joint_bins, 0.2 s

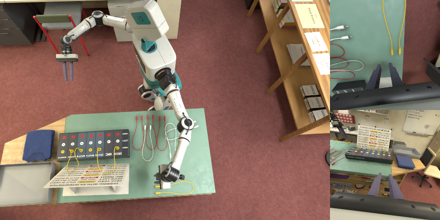R joints 89 45 -80 78 -53 51 -46, 631 -94 199, 34 80 -49, 92 -39 0, 26. L joints 126 88 -109 45 -84 94 118, 352 739 109, 31 -12 -94, 34 94 -1, 29. Torso joints 355. Base. Camera 376 839 1507, -18 -33 -93, -91 42 2

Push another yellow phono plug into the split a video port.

128 128 128 128 128 128 128 52 123 131 130 111 138 113 130 57 128 128 128 128
